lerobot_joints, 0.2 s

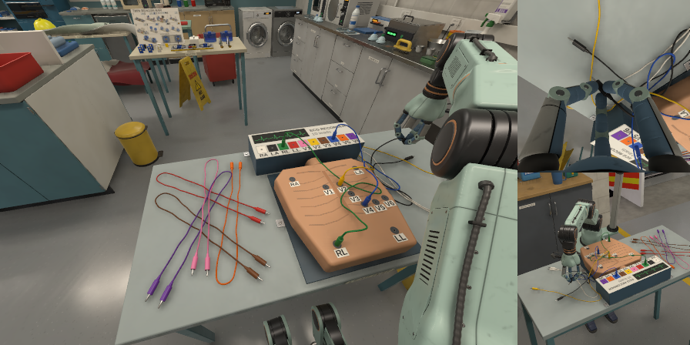R joints 42 35 45 8 88 -145, 482 -398 107, 2 -4 -100, -23 97 -4, 10, tips 0 -18 147, 11 1 146, -10 1 145. Torso joints 86. Base. Head -13 46. Camera 80 192 484, 68 -16 -72, -22 -97 0
{"j1.pos": 42.0, "j2.pos": 35.0, "j3.pos": 44.6, "j4.pos": 7.7, "j5.pos": 88.3, "j6.pos": -144.6, "grip.pos": 7, "thumb_x.pos": 0.0, "thumb_y.pos": -17.9, "thumb_z.pos": 146.6, "index_x.pos": 11.1, "index_y.pos": 0.8, "index_z.pos": 145.6, "middle_x.pos": -10.2, "middle_y.pos": 0.9, "middle_z.pos": 145.4, "t1.pos": 86.5, "forward.pos": 0.0, "left.pos": 0.0, "turn_left.pos": 0.0, "pan.pos": -12.9, "tilt.pos": 45.8}

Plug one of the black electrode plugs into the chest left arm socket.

{"j1.pos": 43.5, "j2.pos": 36.5, "j3.pos": 40.9, "j4.pos": 12.9, "j5.pos": 97.3, "j6.pos": -141.3, "grip.pos": 0, "thumb_x.pos": 0.0, "thumb_y.pos": -17.8, "thumb_z.pos": 146.7, "index_x.pos": -4.9, "index_y.pos": -0.6, "index_z.pos": 138.2, "middle_x.pos": 5.8, "middle_y.pos": -0.2, "middle_z.pos": 137.8, "t1.pos": 86.5, "forward.pos": 0.0, "left.pos": 0.0, "turn_left.pos": 0.0, "pan.pos": -12.8, "tilt.pos": 45.8}
